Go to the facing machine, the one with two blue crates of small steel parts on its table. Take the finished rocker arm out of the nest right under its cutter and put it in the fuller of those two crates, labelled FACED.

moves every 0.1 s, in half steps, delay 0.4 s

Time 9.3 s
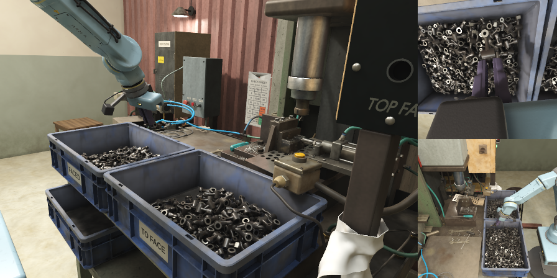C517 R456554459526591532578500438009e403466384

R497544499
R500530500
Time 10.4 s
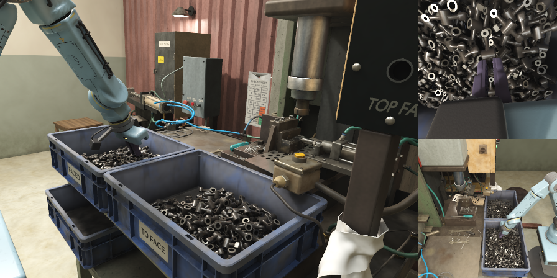C517 R447577460525591532579500439009e407470397

R500510500
R500512500
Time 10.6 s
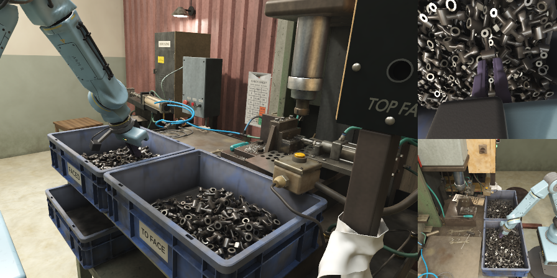C517 R447578460525591532579500439009e407471398

R500512500
R500498500
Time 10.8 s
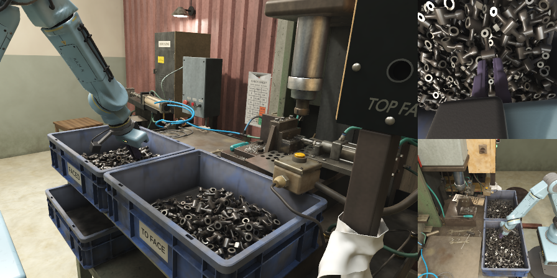C517 R447580460525591532579500439009e407471399

hold
hold
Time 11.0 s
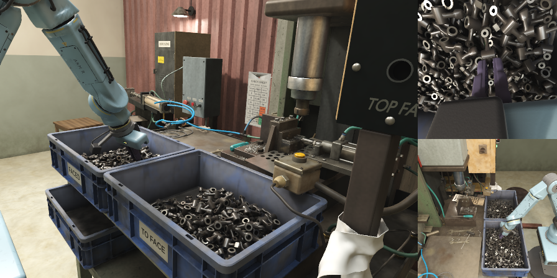C517 R447581460525591532579500439009e407472399

hold
hold
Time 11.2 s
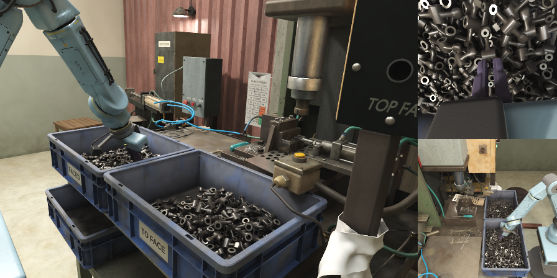C517 R447582460525591532579500439009e407472400

hold
R500500500500500500511
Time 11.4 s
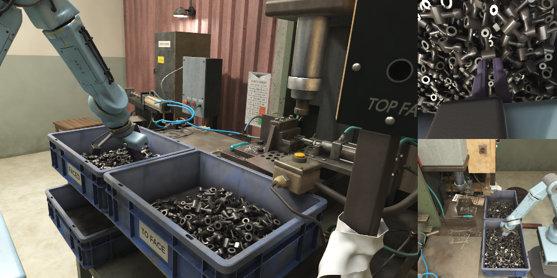C517 R447581460525591532579500439009e407472400

hold
hold
hold
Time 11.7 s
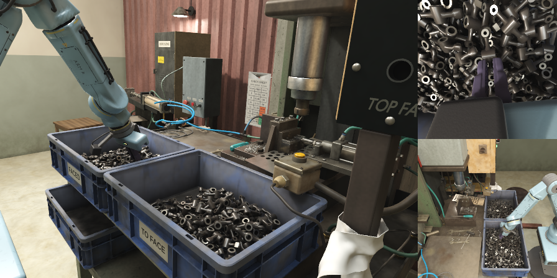C517 R447581460525591532579500439009e407472400

R500498500
R498488501
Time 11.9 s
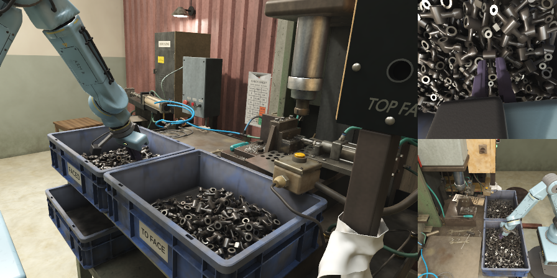C517 R447581460525591532579500439017e407472400

R497472499
R496448497
R496424497500500500540
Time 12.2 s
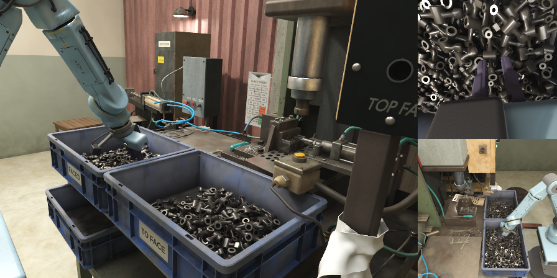C517 R447581460525591532579500439020e407472400

R495406494500500500540
R492398493500500500540
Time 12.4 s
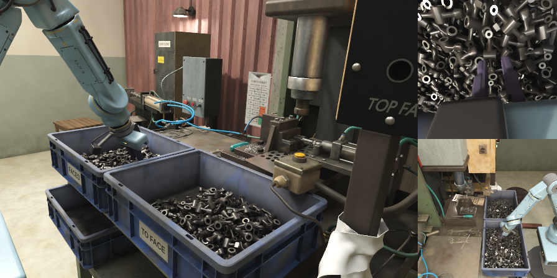C517 R447580461525591532579500439020e407471399

R492404493500500500540
R493418495499500503532
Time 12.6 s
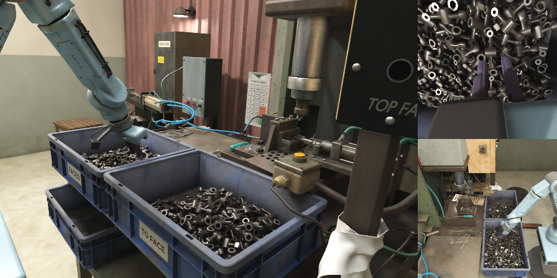C517 R446575460525591532579500439020e406470395

R494440496
R496462497500500500500
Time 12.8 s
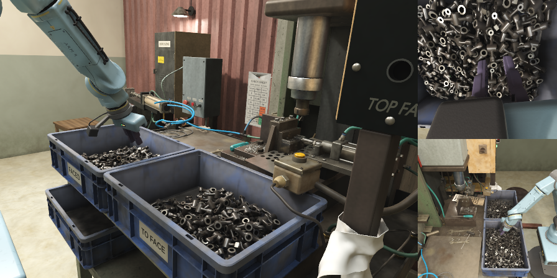C517 R446565460525591532579500439027e402467389

R498482501
hold
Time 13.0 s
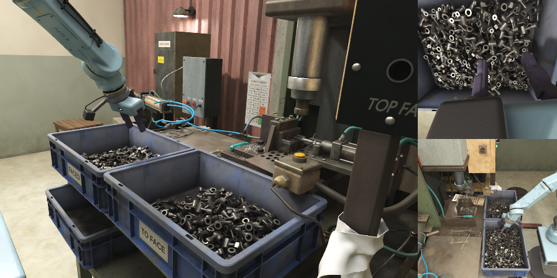C517 R445554459526591532579500438054e397464383

R500500500
hold
